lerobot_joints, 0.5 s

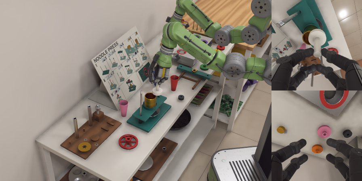R joints 49 8 44 66 59 -128 -79, 471 -564 129, 33 -5 -94, 17 99 1, 40, tips 18 -28 146, 18 28 146, -18 28 147, -18 -27 147. L joints -24 33 41 46 116 136 77, 653 -5 235, 30 10 -95, -32 95 0, 11, tips 18 15 147, 18 -13 147, -18 -7 145, -18 7 145. Torso joints 715. Base. Camera 939 1295 1216, -12 -78 -62, -99 14 1
{"right_j1.pos": 49.2, "right_j2.pos": 8.3, "right_j3.pos": 43.5, "right_j4.pos": 65.8, "right_j5.pos": 58.8, "right_j6.pos": -127.9, "right_j7.pos": -79.3, "right_grip.pos": 31, "right_thumb_x.pos": 18.4, "right_thumb_y.pos": -28.0, "right_thumb_z.pos": 146.4, "right_index_x.pos": 18.4, "right_index_y.pos": 27.5, "right_index_z.pos": 146.4, "right_middle_x.pos": -18.4, "right_middle_y.pos": 27.7, "right_middle_z.pos": 146.8, "right_ring_x.pos": -18.4, "right_ring_y.pos": -27.4, "right_ring_z.pos": 147.0, "left_j1.pos": -24.5, "left_j2.pos": 33.1, "left_j3.pos": 41.4, "left_j4.pos": 46.4, "left_j5.pos": 116.3, "left_j6.pos": 135.8, "left_j7.pos": 76.7, "left_grip.pos": 9, "left_thumb_x.pos": 18.3, "left_thumb_y.pos": 14.6, "left_thumb_z.pos": 147.1, "left_index_x.pos": 18.4, "left_index_y.pos": -12.8, "left_index_z.pos": 147.0, "left_middle_x.pos": -18.4, "left_middle_y.pos": -6.5, "left_middle_z.pos": 144.7, "left_ring_x.pos": -18.4, "left_ring_y.pos": 6.5, "left_ring_z.pos": 144.9, "t1.pos": 714.6, "forward.pos": 0.0, "left.pos": 0.0, "turn_left.pos": 0.0}

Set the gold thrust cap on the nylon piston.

{"right_j1.pos": 56.2, "right_j2.pos": 34.2, "right_j3.pos": 20.4, "right_j4.pos": 45.8, "right_j5.pos": 47.1, "right_j6.pos": -104.1, "right_j7.pos": -103.3, "right_grip.pos": 31, "right_thumb_x.pos": 18.4, "right_thumb_y.pos": -27.6, "right_thumb_z.pos": 146.9, "right_index_x.pos": 18.4, "right_index_y.pos": 28.0, "right_index_z.pos": 146.8, "right_middle_x.pos": -18.4, "right_middle_y.pos": 27.9, "right_middle_z.pos": 147.0, "right_ring_x.pos": -18.4, "right_ring_y.pos": -27.7, "right_ring_z.pos": 147.1, "left_j1.pos": -24.4, "left_j2.pos": 32.5, "left_j3.pos": 40.0, "left_j4.pos": 47.6, "left_j5.pos": 117.7, "left_j6.pos": 134.1, "left_j7.pos": 78.1, "left_grip.pos": 0, "left_thumb_x.pos": 18.3, "left_thumb_y.pos": 7.1, "left_thumb_z.pos": 144.0, "left_index_x.pos": 18.4, "left_index_y.pos": -3.2, "left_index_z.pos": 143.6, "left_middle_x.pos": -18.4, "left_middle_y.pos": -3.1, "left_middle_z.pos": 143.4, "left_ring_x.pos": -18.4, "left_ring_y.pos": 3.1, "left_ring_z.pos": 143.6, "t1.pos": 714.6, "forward.pos": 0.0, "left.pos": 0.1, "turn_left.pos": 0.0}
